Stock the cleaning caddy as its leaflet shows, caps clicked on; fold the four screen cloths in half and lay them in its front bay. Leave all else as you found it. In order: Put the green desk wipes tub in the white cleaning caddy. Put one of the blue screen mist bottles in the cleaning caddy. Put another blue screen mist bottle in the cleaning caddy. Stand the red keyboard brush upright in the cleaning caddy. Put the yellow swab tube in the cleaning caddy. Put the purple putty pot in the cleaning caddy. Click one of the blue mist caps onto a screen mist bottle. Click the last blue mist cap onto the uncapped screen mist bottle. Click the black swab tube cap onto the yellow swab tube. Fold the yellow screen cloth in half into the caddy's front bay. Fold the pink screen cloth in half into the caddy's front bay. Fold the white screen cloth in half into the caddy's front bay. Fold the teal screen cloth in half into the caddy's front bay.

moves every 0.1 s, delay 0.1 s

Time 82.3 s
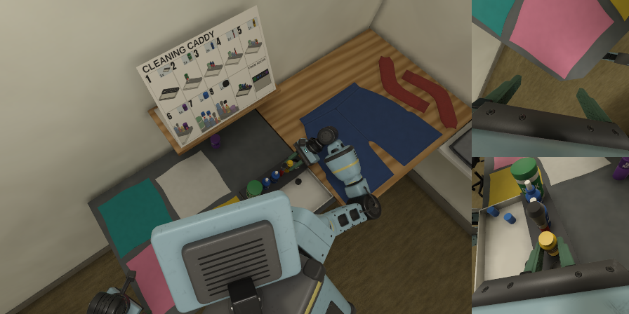C566 R558782364437571468454500589027e621762313 L416759234500600501586500449110e405723159

R500506500
R500506500
R500506500
R500506500
R500506500
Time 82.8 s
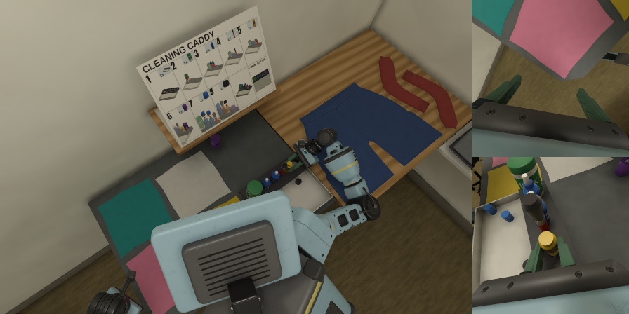C566 R558785364437571468454500589027e621763312 L416759234500600501586500449110e405723159

R500506500
R500505500
R499505500
R499505500
R500506500
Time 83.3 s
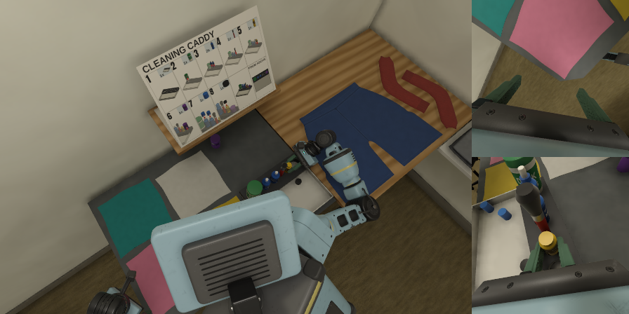C566 R558788364437571468454500589027e621764312 L416759233500600501586500449110e405723159

R500500500
hold
hold
hold
hold
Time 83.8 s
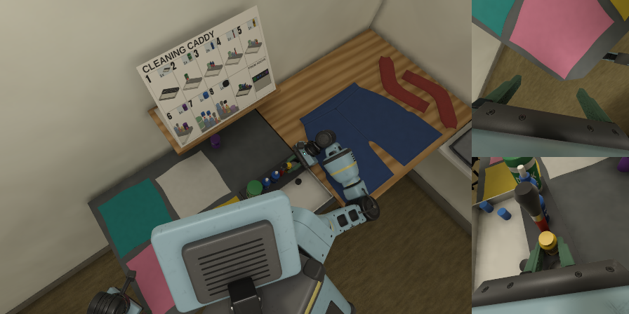C566 R558788364437571468454500589027e621764312 L416759233500600501586500449110e405723159

hold
hold
hold
hold
R500500500500500500513
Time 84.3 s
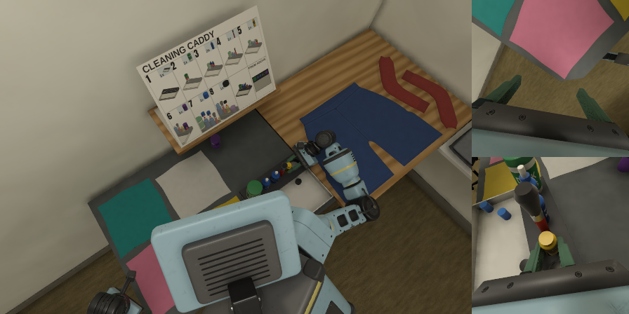C566 R558788364437571468454500589027e621764312 L416759234500600501586500449110e405723159

hold
hold
hold
hold
hold
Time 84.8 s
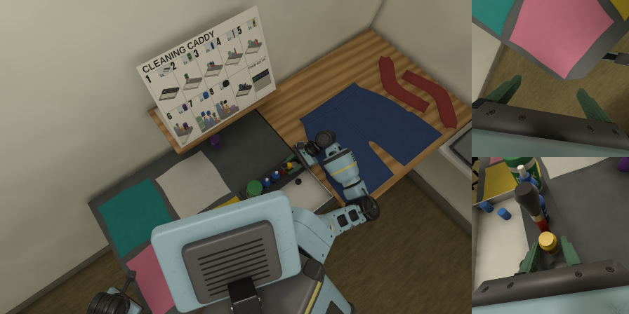C566 R558788364437571468454500589040e621764312 L416759234500600501586500449110e405723159

hold
hold
R508494504
R517486509e506485504
R523479516500501500500e509473509
R523475521500502500504e509466513
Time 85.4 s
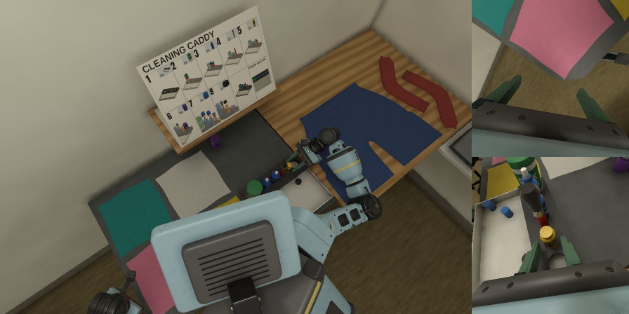C566 R564783367437571468455500589040e623758314 L416758234500600501586500449110e405723159

R509477526500508500500e505474512
R493482529500515500504
R483485532500518500500
R478486533500519500504
R476487533500519500500
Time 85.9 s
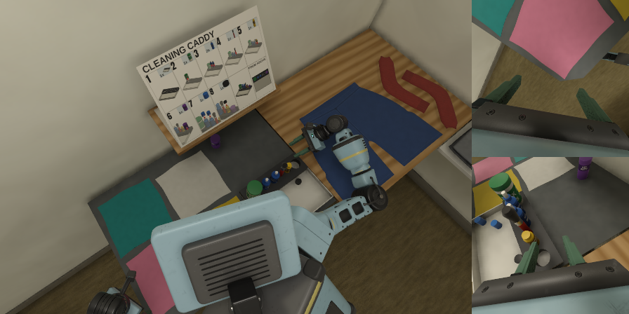C566 R560773383431571485478500598052e622750321 L416759233500600501586500449110e405723159

R476487533500519500504
R473488529500519501500e495493513
R469491522500518501504e497491510
R462497512500516500500
R455500503500515500504
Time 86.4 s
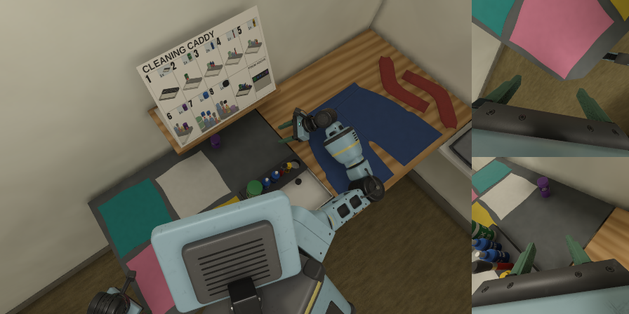C566 R544768397430571508511500599060e620747327 L416759234500600501586500449110e405723159

R452501498500515500500
R453502497500514500503
R454503496500514500500
R454503496500514501503
R454504497500514501500
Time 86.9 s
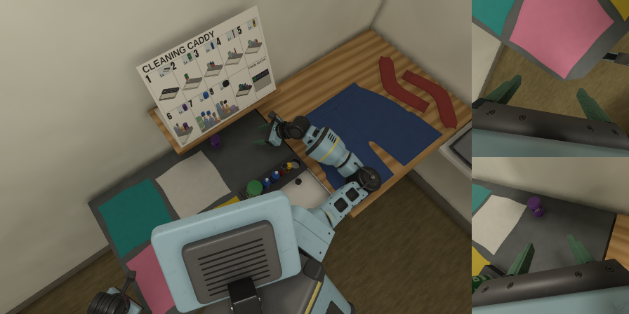C566 R519769396434571526537500593070e615742335 L416759234500600501586500449110e405723159

R454506497500513500500
R455510497500512500500
R457513497499511500500
R461514498499510500500
R467513499500509500500
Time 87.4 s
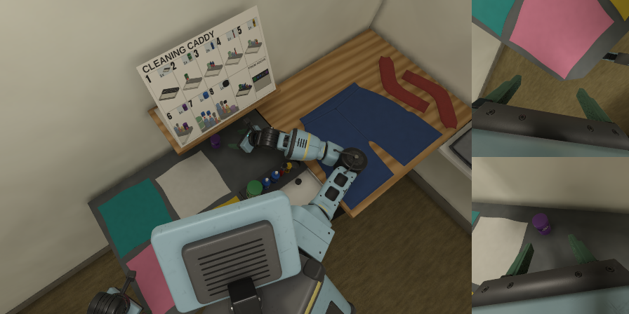C566 R495775394442571539556500583070e601734351 L416759234500600500586500449110e405723159

R476510499500507500500
R483507499500504501500
R491504500500502500500
R498501500500501500500
hold
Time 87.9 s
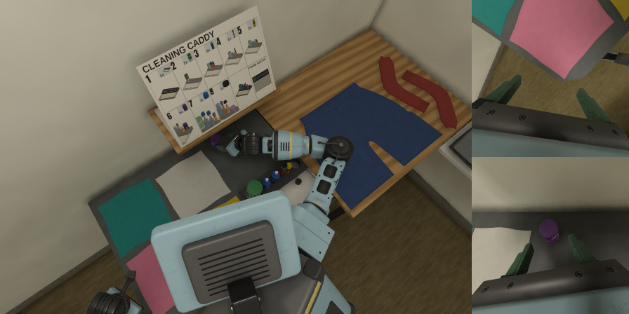C566 R486778394444571544562500579070e592730357 L416759234500600501586500449110e405723159

hold
hold
hold
R497504503
R493508505500500500496
R489512508
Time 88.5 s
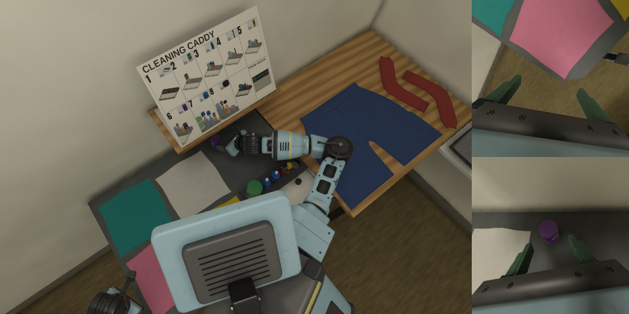C566 R485780395444571544562500579066e591729358 L416759233500600501586500449110e405723159

R486513510500500500497
R486515511
R486515511
R488514510
R489512508500500500497
